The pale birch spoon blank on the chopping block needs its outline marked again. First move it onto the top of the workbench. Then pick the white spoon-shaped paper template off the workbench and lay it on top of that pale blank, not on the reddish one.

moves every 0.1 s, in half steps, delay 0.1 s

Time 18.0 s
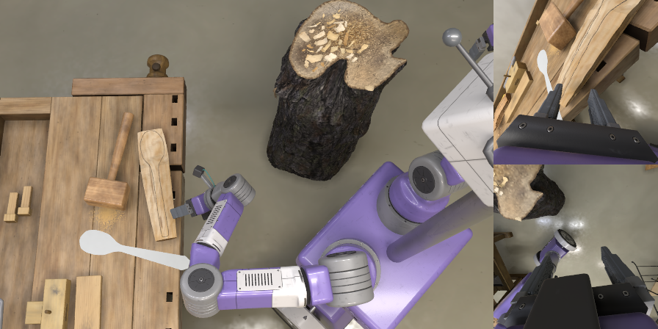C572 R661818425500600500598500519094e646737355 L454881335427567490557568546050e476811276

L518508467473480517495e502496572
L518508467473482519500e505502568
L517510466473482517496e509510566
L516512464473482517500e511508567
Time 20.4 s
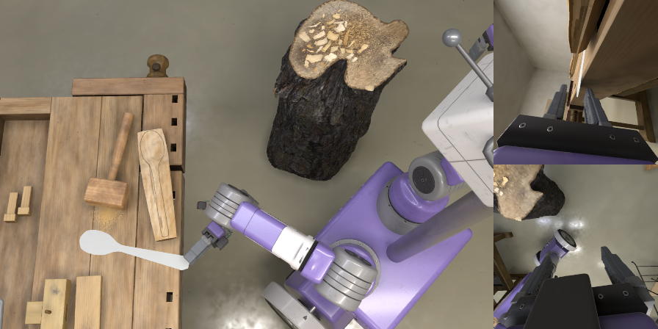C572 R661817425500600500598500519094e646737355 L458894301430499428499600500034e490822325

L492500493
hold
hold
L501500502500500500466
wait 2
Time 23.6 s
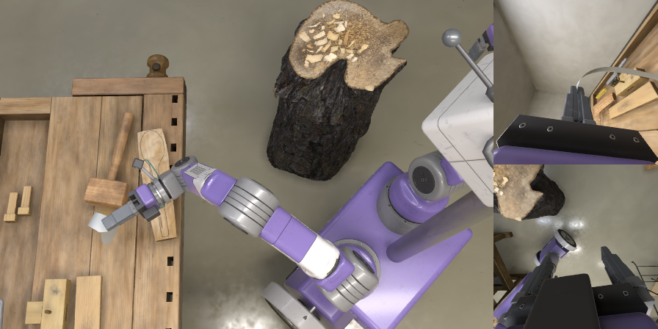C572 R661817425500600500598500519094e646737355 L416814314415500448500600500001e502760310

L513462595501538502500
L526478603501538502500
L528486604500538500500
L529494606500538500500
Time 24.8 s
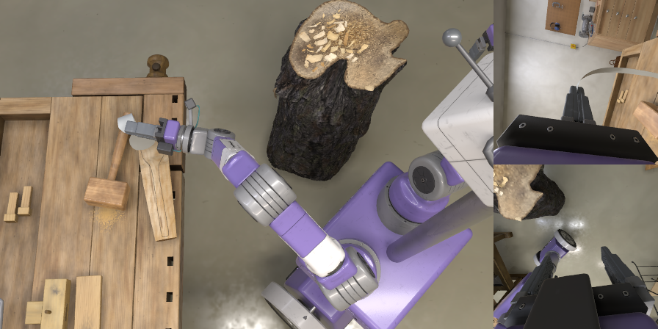C572 R661817425500600500598500519094e646737355 L427810374403500522500600500001e510755315

L508510545500518500500
L506506532500514500500
L504504522500508500500
L501502513500504500500
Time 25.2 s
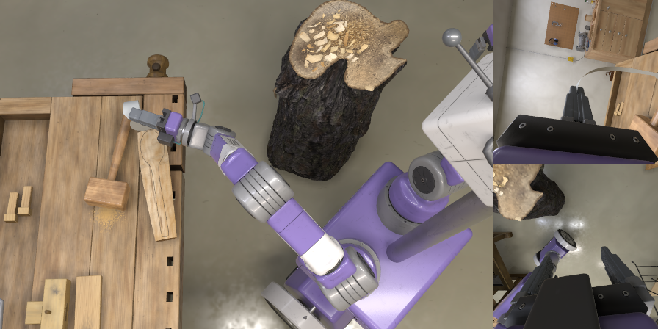C572 R661817425500600500598500519094e646737355 L429812383406500533500600500001e509758317

hold
hold
hold
hold
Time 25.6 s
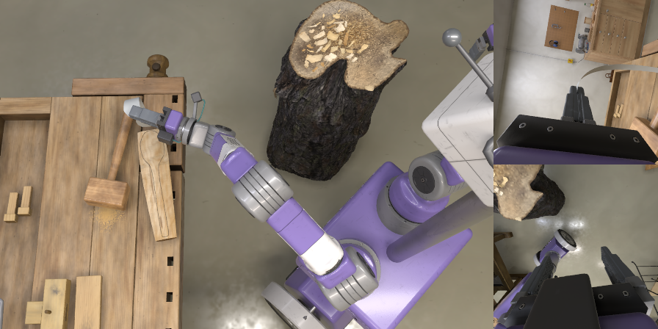C572 R661817425500600500598500519094e646737355 L429812384406500534500600500001e509758318

hold
L501502497
hold
hold
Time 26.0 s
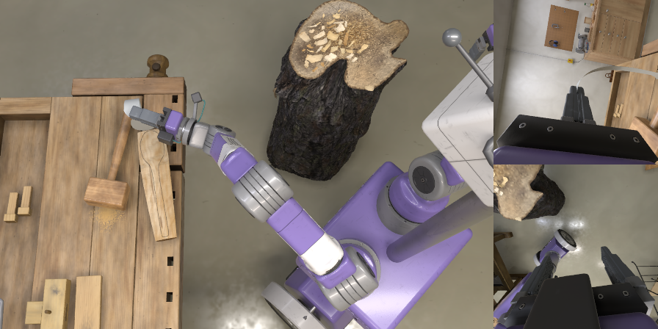C572 R661817425500600500598500519094e646737355 L429812383406500534500600500001e508758318

hold
hold
hold
hold
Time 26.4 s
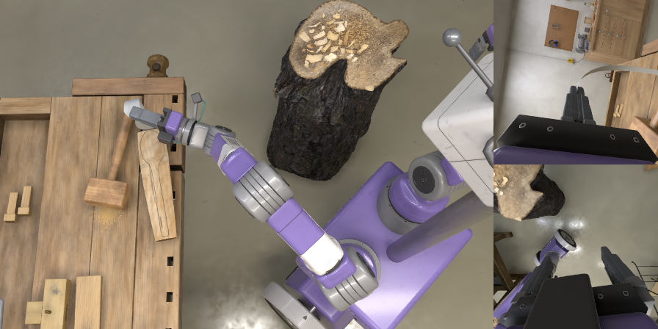C572 R661817425500600500598500519094e646737355 L429812383406500534500600500001e508758317

hold
hold
hold
hold
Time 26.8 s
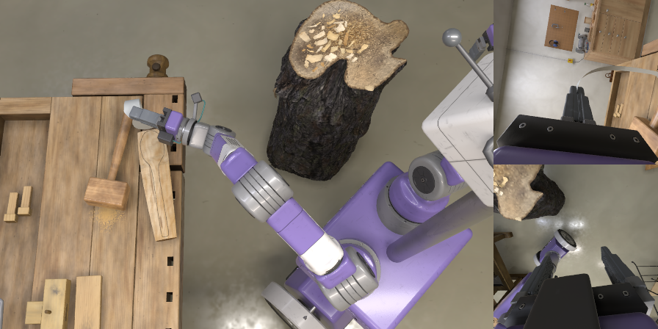C572 R661817425500600500598500519094e646737355 L429812383406500534500600500001e508758317

hold
hold
hold
hold
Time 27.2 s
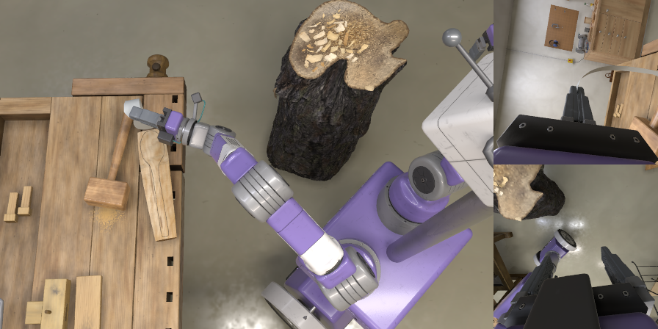C572 R661817425500600500598500519094e646737355 L429812383406500534500600500001e508758317

hold
L500516496
L502534486
L507548462
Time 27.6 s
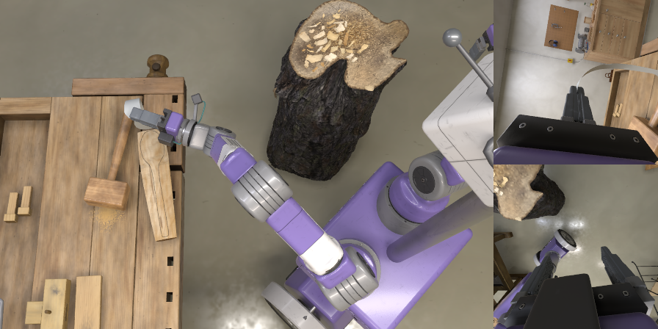C572 R661817425500600500598500519094e646737355 L429814383406500534500600500001e508758318

L510550440
L513548428
L514546425
L515548427
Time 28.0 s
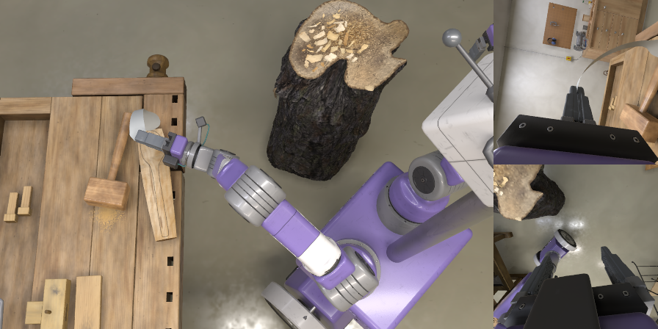C572 R661817425500600500598500519094e646737355 L432825370406500534500600500001e505760316

L513550428
L512554431
L513556432
L511558433
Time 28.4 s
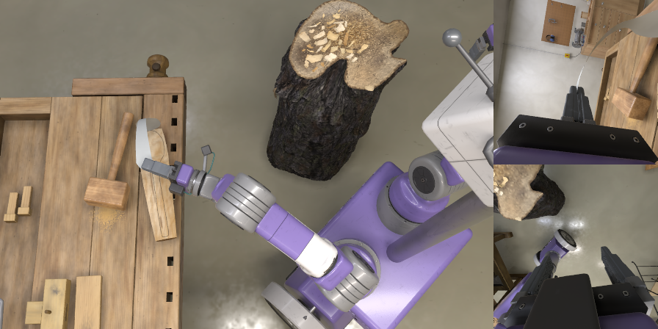C572 R661817425500600500598500519094e646737355 L435836355406500534500600500001e500764313

L512560435
L512564440
L510568445
L510570449
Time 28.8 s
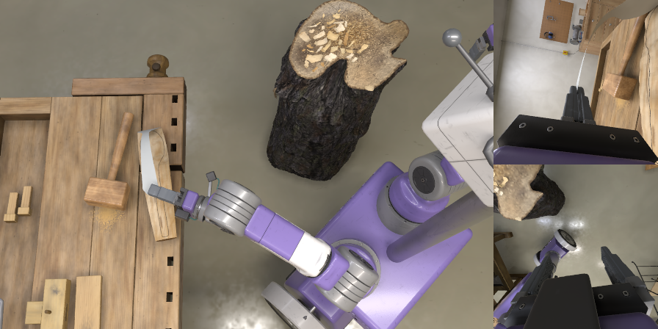C572 R661817425500600500598500519094e646737355 L437849341406500534500600500001e494773313

L509568454
L507564457
L507560462e479562503
L506556466
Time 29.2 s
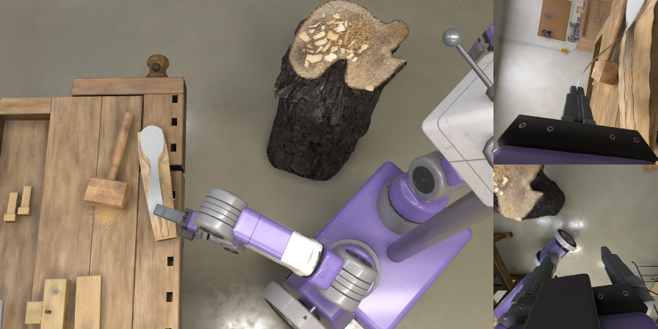C572 R661817425500600500598500519094e646737355 L439863332406500534500600500001e487787313

L506552471
L505550473
L504546476
L505542478
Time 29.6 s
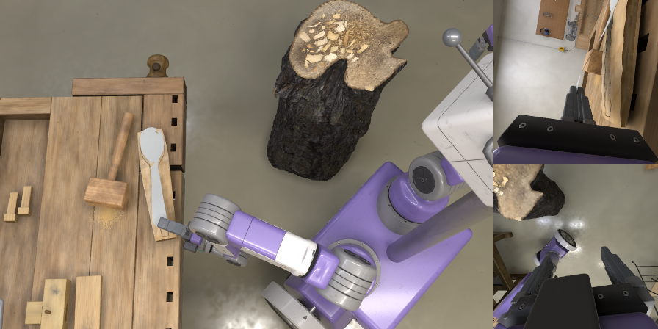C572 R661817425500600500598500519094e646737355 L440874325406500534500600500001e483799312

L505538482
L502532486
L500522491
L500510496
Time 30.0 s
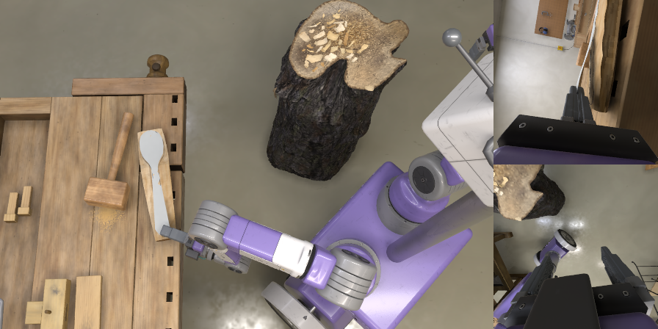C572 R661817425500600500598500519094e646737355 L441881322406500534500600500001e482808311

hold
hold
L500500500500500500514
hold
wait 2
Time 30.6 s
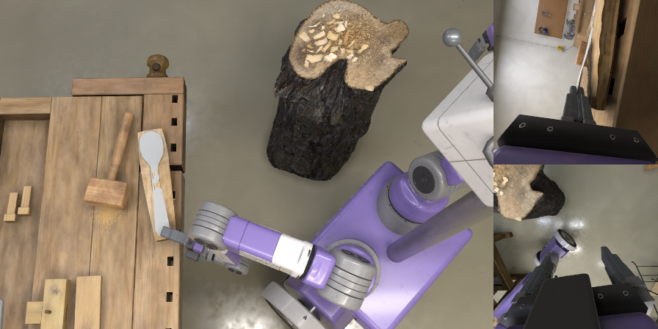C572 R661817425500600500598500519094e646737355 L441882322406500534500600500001e482809310

hold
hold
L502502495
L503502488
L504502476
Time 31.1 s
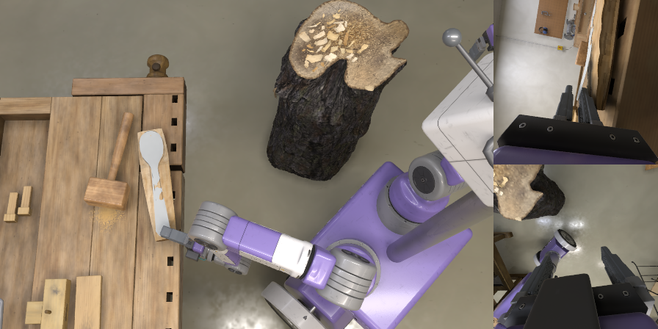C572 R661817425500600500598500519094e646737355 L441882321406500534500600500015e482809310

L506502466
L508496459500500500508
L508484456e496494486
L508462459500500500533
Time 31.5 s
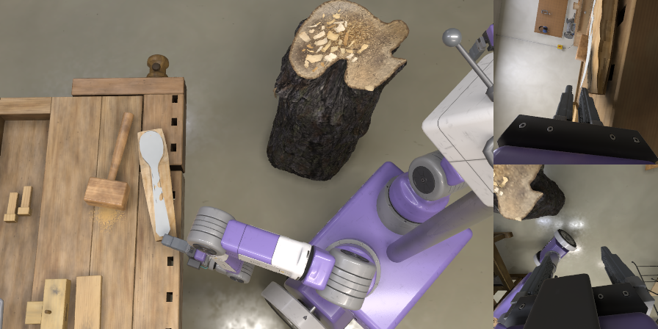C572 R661817425500600500598500519094e646737355 L442882315406500534500600500015e480810307

L505438469
L503420474500500500540
L505414473500500500538
L504424476501500502536e512428492
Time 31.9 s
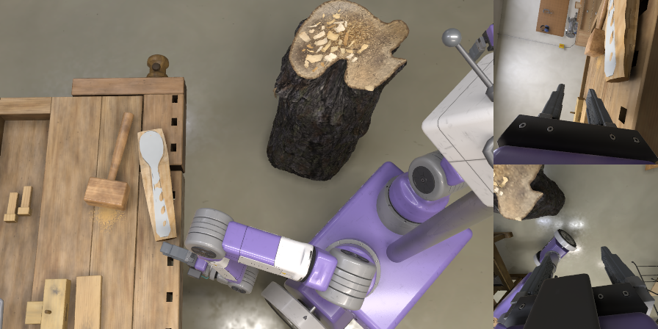C572 R661817425500600500598500519094e646737355 L444870307406500534501600500049e480799304

L502442481e512448492
L502464490e508464494
L500484496500500500500
hold
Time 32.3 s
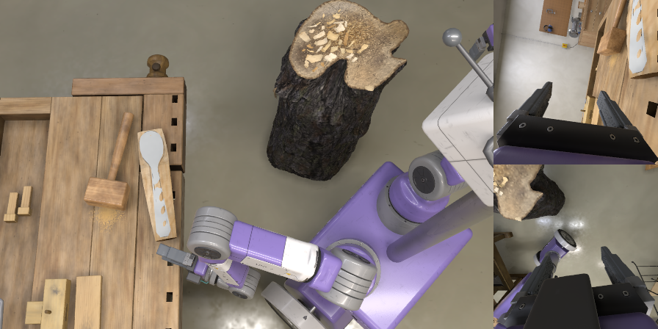C572 R661817425500600500598500519094e646737355 L445858303406500534500600500085e483787302

hold
hold
hold
hold
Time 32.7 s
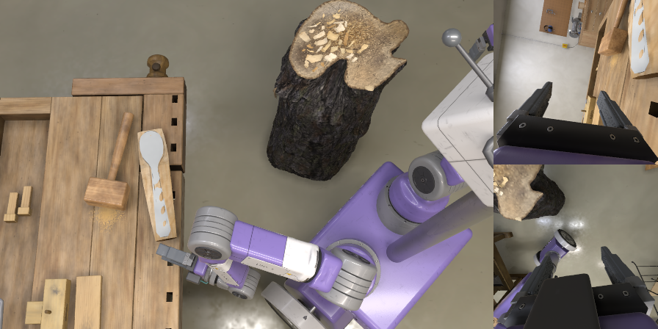C572 R661817425500600500598500519094e646737355 L444857303406500534500600500085e483786302

hold
hold
hold
hold
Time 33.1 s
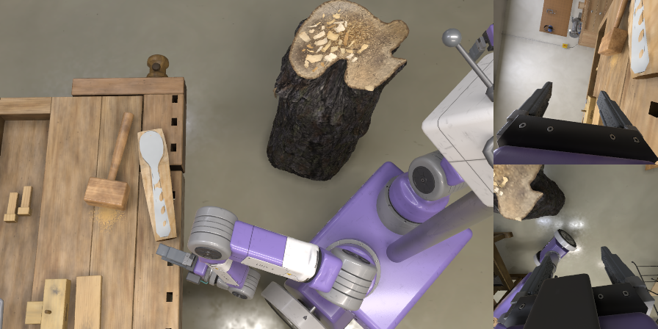C572 R661817425500600500598500519094e646737355 L444857303406500534500600500085e483787302

done
